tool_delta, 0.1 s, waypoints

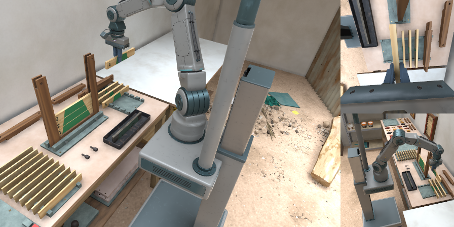R -214 544 1150, 0 100 0, -89 0 45, 11. Base. Camera 827, 6 60 80, 99 -10 0

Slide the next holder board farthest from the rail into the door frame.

R520503425500499500489 B500500500
